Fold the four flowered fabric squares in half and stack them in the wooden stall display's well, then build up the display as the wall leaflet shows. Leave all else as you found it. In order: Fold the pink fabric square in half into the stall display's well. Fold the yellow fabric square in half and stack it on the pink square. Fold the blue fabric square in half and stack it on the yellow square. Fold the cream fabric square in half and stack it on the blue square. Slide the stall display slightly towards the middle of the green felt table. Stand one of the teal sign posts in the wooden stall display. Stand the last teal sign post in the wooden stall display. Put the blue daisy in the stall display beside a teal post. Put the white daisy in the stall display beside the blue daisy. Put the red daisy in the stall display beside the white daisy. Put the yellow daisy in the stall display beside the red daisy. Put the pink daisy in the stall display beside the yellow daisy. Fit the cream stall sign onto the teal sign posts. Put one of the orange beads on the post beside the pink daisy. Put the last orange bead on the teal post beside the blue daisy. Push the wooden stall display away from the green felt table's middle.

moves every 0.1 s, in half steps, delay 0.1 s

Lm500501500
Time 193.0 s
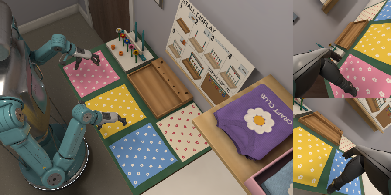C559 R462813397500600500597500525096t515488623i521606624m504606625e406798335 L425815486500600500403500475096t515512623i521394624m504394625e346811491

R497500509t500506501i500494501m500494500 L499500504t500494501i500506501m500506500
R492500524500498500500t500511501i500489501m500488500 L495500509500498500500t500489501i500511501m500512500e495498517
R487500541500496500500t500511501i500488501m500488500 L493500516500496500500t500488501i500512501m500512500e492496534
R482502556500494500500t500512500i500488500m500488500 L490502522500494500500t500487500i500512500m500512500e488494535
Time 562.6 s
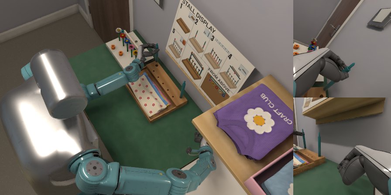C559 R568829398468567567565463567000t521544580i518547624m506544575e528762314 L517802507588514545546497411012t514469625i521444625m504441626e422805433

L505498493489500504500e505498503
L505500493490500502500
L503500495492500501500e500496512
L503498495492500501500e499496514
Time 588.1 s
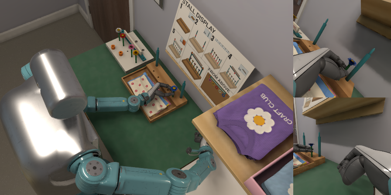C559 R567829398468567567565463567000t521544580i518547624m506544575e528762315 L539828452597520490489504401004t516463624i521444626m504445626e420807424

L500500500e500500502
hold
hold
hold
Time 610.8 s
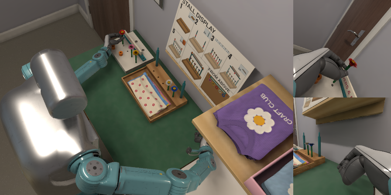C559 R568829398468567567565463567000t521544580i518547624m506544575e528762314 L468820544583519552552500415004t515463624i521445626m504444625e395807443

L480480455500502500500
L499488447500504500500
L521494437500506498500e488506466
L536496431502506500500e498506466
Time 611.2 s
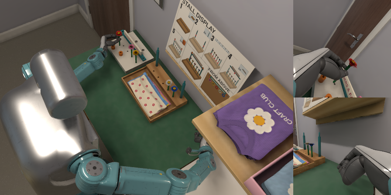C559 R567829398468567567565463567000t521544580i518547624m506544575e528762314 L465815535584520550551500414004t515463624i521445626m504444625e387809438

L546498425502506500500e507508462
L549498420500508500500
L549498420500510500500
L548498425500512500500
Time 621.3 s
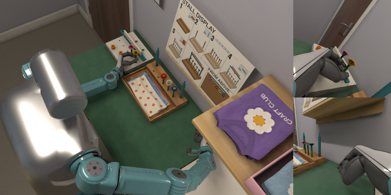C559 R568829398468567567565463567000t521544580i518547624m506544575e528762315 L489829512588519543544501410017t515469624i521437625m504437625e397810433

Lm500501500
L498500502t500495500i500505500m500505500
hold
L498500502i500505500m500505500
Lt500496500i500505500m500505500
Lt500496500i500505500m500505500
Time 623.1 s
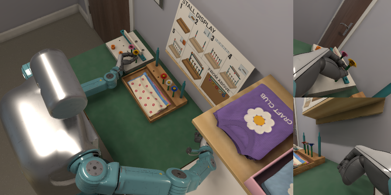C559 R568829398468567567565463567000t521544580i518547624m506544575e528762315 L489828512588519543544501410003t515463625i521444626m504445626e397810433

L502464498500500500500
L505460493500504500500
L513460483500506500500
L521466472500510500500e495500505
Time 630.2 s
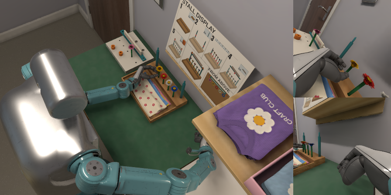C559 R568829398468567567565463567000t521544580i518547624m506544575e528762315 L517827484597521514515500401017t515469624i521437626m504437625e408809429

L463494498
L456494506500496500500
L449494511500492500500
L443494520500488498500
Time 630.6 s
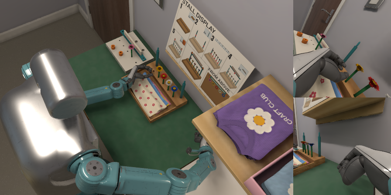C559 R568829398468567567565463567000t521544580i518547624m506544575e528762315 L509826484596521516516500401017t515469624i521437626m504437625e401810428

L438494529502488498500e457500499
L438496538502488500500e458498505
L439496543500486500500e465498506
L446498548500486498500e473498507
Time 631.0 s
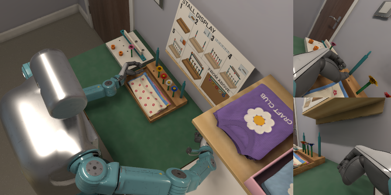C559 R568829398468567567565463567000t521544580i518547624m506544575e528762315 L496825491595521524525500403017t515469624i521437626m504437625e392811428

L452500551502488498500
L453502557502488500500
L454504561500488500500
L456506559500490500500
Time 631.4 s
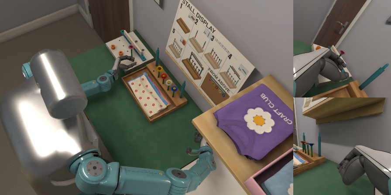C559 R568829398468567567565463567000t521544580i518547624m506544575e528762315 L485825503592520533534500406017t515469624i521437626m504437625e387810430

L461508554500490500500e489496520
L468508546500490500500e495496517
L474506539500490498500e507500505
L488508535e514502501
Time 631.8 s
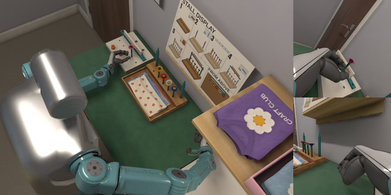C559 R568829398468567567565463567000t521544580i518547624m506544575e528762315 L477826514590519539540500408017t515469624i521437626m504437625e385809433

L499508531500496500500e520500509
L513508528
L521508525
L522506519
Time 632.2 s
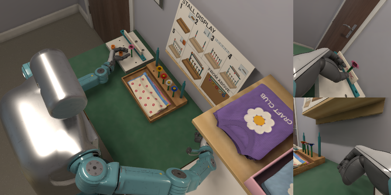C559 R568829398468567567565463567000t521544580i518547624m506544575e528762315 L478828520589519542542500409017t515469624i521437626m504437625e388809435

L520504511
L516504507
L513502504
L507502503
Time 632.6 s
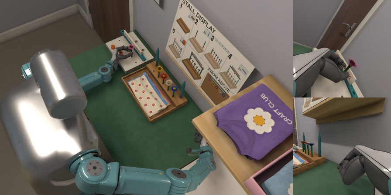C559 R568829398468567567565463567000t521544580i518547624m506544575e528762315 L481829523589519542543500410017t515469624i521437626m504437625e394809437

hold
hold
Lt500498500i500502500m500502500
Lt500495500i500506500m500505500
hold
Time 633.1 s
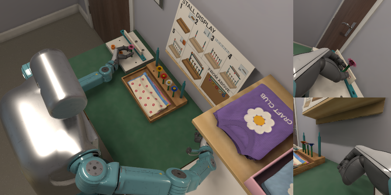C559 R568829398468567567565463567000t521544580i518547624m506544575e528762315 L482829523589519542543500409015t515468624i521438626m504438625e395809437

Lt500495500i500506500m500505500
Lt500496500i500506500m500505500
Lt500496500i500506500m500505500
Lt500501500i500501499m500505500
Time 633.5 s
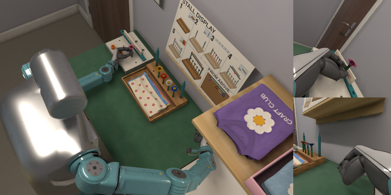C559 R568829398468567567565463567000t521544580i518547624m506544575e528762315 L482829523589519542543500409005t515464625i521444626m504444626e395809437

Lt501496498i500504498m500501499
Lt501491497i500506498
Lt501490497
Lm500501499
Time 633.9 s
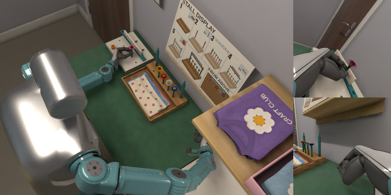C559 R568829398468567567565463567000t521544580i518547624m506544575e528762315 L482829523589519542543500409004t515464624i522445626m504444625e395809437

Li499506498m500502499
Lt501493498
hold
hold
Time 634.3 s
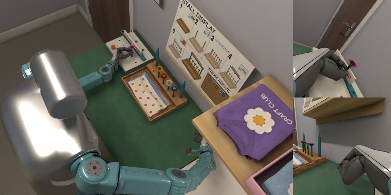C559 R568829398468567567565463567000t521544580i518547624m506544575e528762315 L482829523589519542543500409004t515463624i521445626m504445625e395809437

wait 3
L500494500
L500486500
L500478500
L500472500
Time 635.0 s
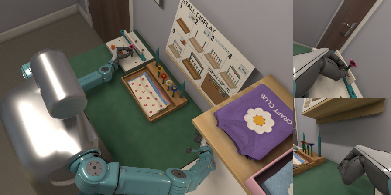C559 R568829398468567567565463567000t521544580i518547624m506544575e528762315 L482827523589519542543500409004t515463624i521445626m504445625e394809438

L502464498
L505460491e497502492
L513462479500504500500e500504490
L523468469500506500500e501502492
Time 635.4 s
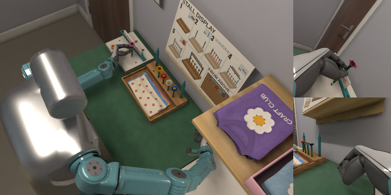C559 R567829398468567567565463567000t521544580i518547624m506544575e528762315 L482820522589519542543500409003t515463624i521446626m504445625e393809438

L536476463500508500500e504500501
L546486459500508500500e513500504
L553492458500510500500e520500500
L557494455500510500500e527500493
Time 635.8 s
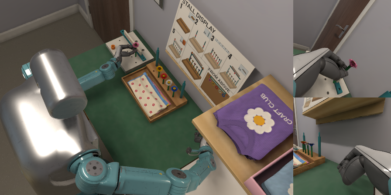C559 R567829398468567567565463567000t521544580i518547624m506544575e528762315 L489815515591520537538500407003t515463624i521446626m504445625e394809437

L551498454500510502500e528502489
L545502455498508502500e524502488
L541506458498508500500e522502488
L538506463500508500500e520500488
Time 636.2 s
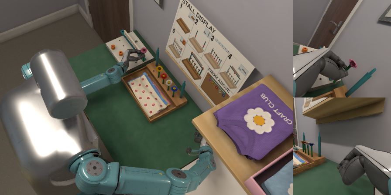C559 R567830398468567567565464567000t521544580i518547624m506544575e528762315 L500815505593521531532500405003t515463624i521446626m504445625e399809435

L535508467500508500500e518500489
L530508474e519500491
L527510479498504500500
L525510483
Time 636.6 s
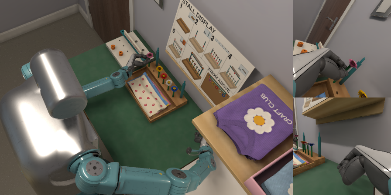C559 R567829398468567567565463567000t521544580i518547624m506544575e528762315 L508816498594521527527499404003t515463624i521446626m504445625e404809433

L522510488
L519510491
L513510494
L509506494
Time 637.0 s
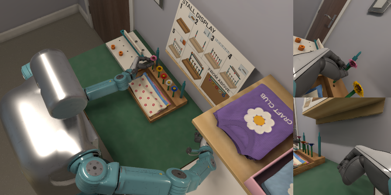C559 R568829398468567567565463567000t521544580i518547624m506544575e528762315 L513818495594521525526499403003t515463624i521446626m504445625e408809431

L506502497
hold
hold
hold
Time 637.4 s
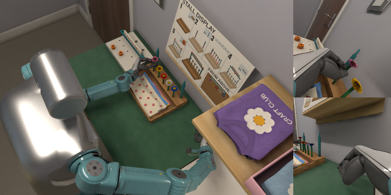C559 R568829398468567567565463567000t521544580i518547624m506544575e528762315 L514819494594521525526499403003t515463624i521446626m504445625e409809430

L500502500
L500504500
L500504500
L500504500
L500506500
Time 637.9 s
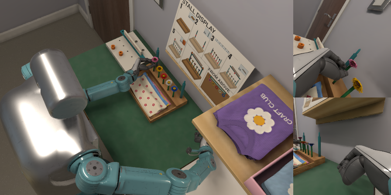C559 R568829398468567567565463567000t521544580i518547624m506544575e528762315 L514820494594521525526499403003t515463624i521446626m504445625e409809430

L500508500
L500508500
L500508500
L500510500
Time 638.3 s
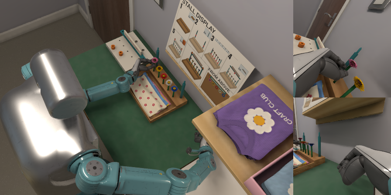C559 R568829398468567567565463567000t521544580i518547624m506544575e528762315 L514821494594521525526499403003t515463624i521446626m504445625e410809430

L500510500
L500510500
L500508500
L500508500
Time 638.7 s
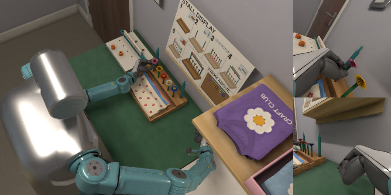C559 R568829398468567567565463567000t521544580i518547624m506544575e528762315 L514824494594521525526499403003t515463624i521446626m504445625e410809430

L500508500
L500510500
L500510500
L500508500
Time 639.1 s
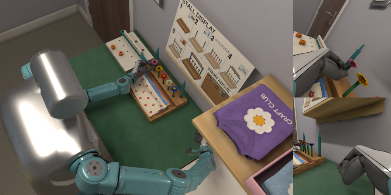C559 R568829398468567567565463567000t521544580i518547624m506544575e528762315 L514825494594521525526499403003t515463624i521446626m504445625e410809430

L500508500
L500508500
L500508498
L500506498
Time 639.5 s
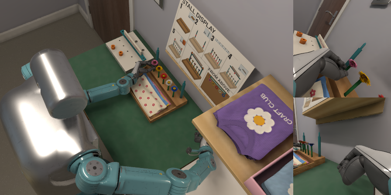C559 R568829398468567567565463567000t521544580i518547624m506544575e528762315 L514827494594521525526499403003t515463624i521446626m504445625e410809430

L500506500
L500506500500500502500
L500500500500500500500t500493498i499507497m500501500
L500500500500500500500
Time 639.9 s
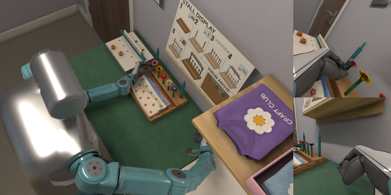C559 R568829398468567567565463567000t521544580i518547624m506544575e528762315 L514828494594521525526499403003t516464624i521446626m504445625e411809430

L500500500
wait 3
Lt500494498i500505498
Lt500497499i500502499
Lt500501500i500499500m500499500
Lt500501500
Lt500502500i500498500m500498500
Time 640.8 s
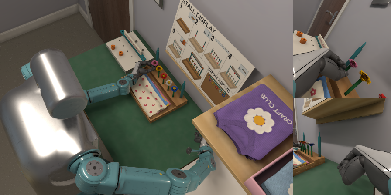C559 R567829398468567567565463567000t521544580i518547624m506544575e528762315 L514827494594521525526499403005t515464624i521445626m504445625e411809430

Lt500502500i500498500m500497500
Lt500505500i500495500m500495500
Lt500509500i500489500m500490500
Lt500507500
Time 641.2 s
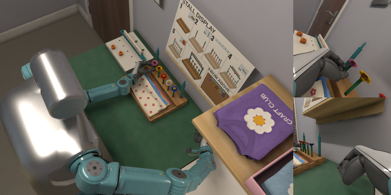C559 R568829398468567567565463567000t521544580i518547624m506544575e528762315 L514828494594521525526499403013t515468624i521441626m504440625e411809430

hold
hold
hold
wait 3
R498498502 L491498497
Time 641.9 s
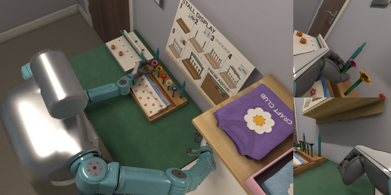C559 R568829398468567567565463567000t521544580i518547624m506544575e528762315 L514827494594521525526499403026t515474624i521432626m504433625e411809430

R497498505502502500500 L481498495
R495496505 L468496493
R491496508502504500500 L460494491
R490492510502506500500 L462492491500504502500
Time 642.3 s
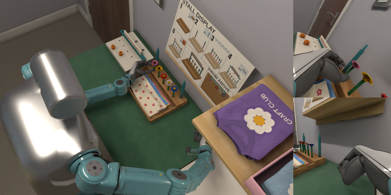C559 R567829399469566568565463566000t521544580i518547624m506544575e528762314 L509827493594521525526499403026t515474624i521432626m504433625e407810429

R490494510504504499500 L470490489503508506500
R492494510504504499500 L478486490504514509500
R490496512502504500500 L482486491506520513500
R490494512504504499500 L486484492506524513500
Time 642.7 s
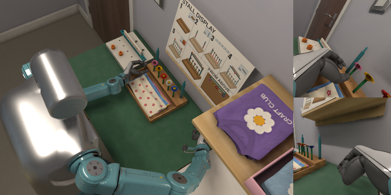C559 R565828401472565571567461563000t521544580i518547624m506544575e528762311 L503825491595525519519502402026t515474624i521432626m504433625e397810429

R490494510504504499500 L490484492507526515500
R491494508502504500500 L492484491507528515500
R493494507502506500500 L495484493507528515500
R493496507504506499500 L497482494505526515500
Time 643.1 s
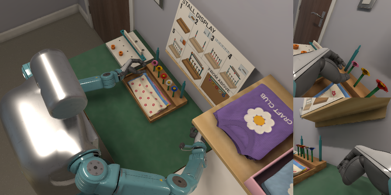C559 R563826404474564573569460560000t521544580i518547624m506544575e527763309 L501822488594535502499508400026t515474624i521432626m504433625e387807442

R491496508504504499500 L499482494505526517500
R492496510504504499500 L501484496507528517500
R494494509 L504484497507528515500
R491496508502504500500 L504484497507526515500
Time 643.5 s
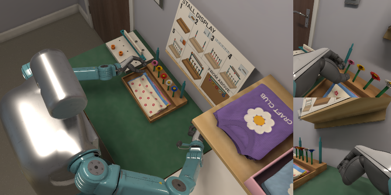C559 R561825406477562575571458556000t521544580i518547624m506544575e526765307 L501819486588546487479512403026t515474624i521432626m504433625e382799458

R493496507504504499500 L504482497507526517500
R492496510504504499500 L504482499505526517500
R492494510502504500500 L506484499505526515500e510428567
R492494510502504500500 L506484499505528515500e513428561
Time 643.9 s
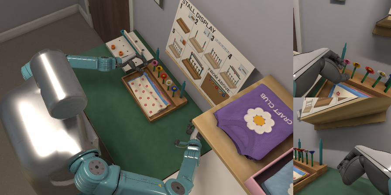C559 R560824407479560577572456554000t521544580i518547624m506544575e525767306 L502815485578557473460512409026t515474624i521432626m504433625e382787473

R491496508504504499500 L506484499507528517500e515432552
R492496510504504499500 L506484499507526517500e520434545
R492494510504504499500 L506484499507526515500
R490494510504506499500 L508484499505526515500
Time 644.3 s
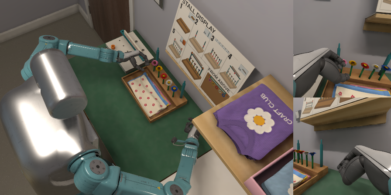C559 R558823409482559579574455550000t521544580i518547624m506544575e524770304 L502813484564567463442511419026t515474624i521432626m504433625e385773484

R492496510 L508484499505526517500
R491496508502504500500 L508484499507524515500
R493496507502504500500 L508484499506524513500
R493496507502504500500 L508488499504522513500
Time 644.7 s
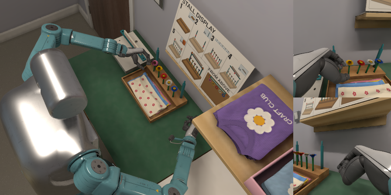C559 R556822411485557581575454547000t521544580i518547624m506544575e522774303 L503810484549575456428507431026t515474624i521432626m504433625e391760490

R495496507502502500500 L508488499504518511500
R495498505502502500500 L508490497504516509500
R495496505502502500500 L508492497504514509500
R494498503502502500500 L506492499503512508500
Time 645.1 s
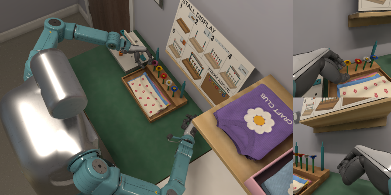C559 R556821412486556581576453545000t521544580i518547624m506544575e520776303 L504808484539579453420503440026t515474624i521432626m504433625e396754492

R496498503502502500500e498502500 L504494499501510506500
L504496499501508504500
R500500502 L504498499501506504500
R500500502 L502498500
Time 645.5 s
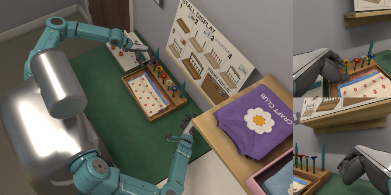C559 R555821413487555582576452544000t521544580i518547624m506544575e519777303 L505807483531581451415500447026t515474624i521432626m504433625e399752493

hold
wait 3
R500500498
R501500496 B500502500
R503500495 B500503500
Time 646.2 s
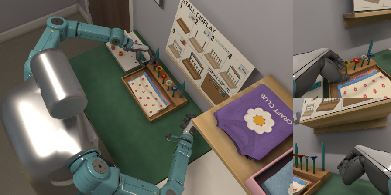C559 R555821413487555582576452544000t521544580i518547624m506544575e519777303 L505807483530582451415500448026t515474624i521432626m504433625e399752493

R505500495 B500504500
R505500493 B500504500
R506500489 B500505500
R506500489 B500506500
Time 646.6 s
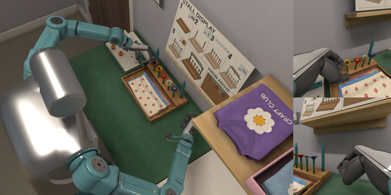C559 R555821413487556582576452544000t521544580i518547624m506544575e519777304 L505807484530582451415500448026t515474624i521432626m504433625e398752494

R508500488 B500507500
R508500486 B500508500
R509500484 B500509500
R511500482 B500510500
